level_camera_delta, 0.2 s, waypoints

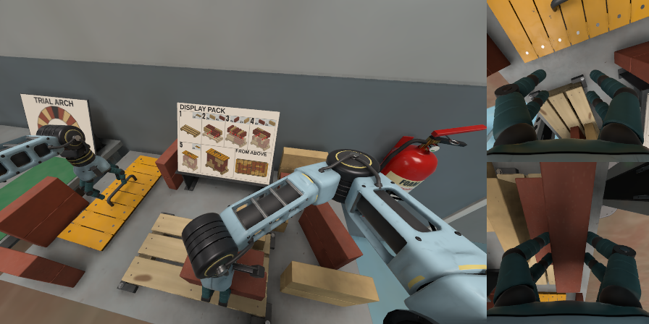R -48 480 85, 1 100 0, -19 0 -98, 43, tips 19 -29 130, 19 30 131, -19 30 131, -19 -29 131. L -486 485 355, 0 100 0, 55 0 83, 62, tips 19 39 131, 19 -39 131, -19 -39 131, -19 39 131. Base. Camera 718, 0 71 70, 100 0 0

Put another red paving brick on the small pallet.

R493547491500500501485t500531488i500455477m500455477r500545477 L500500500500500500501t500500500i500500500m500500500r500500500 B500500500
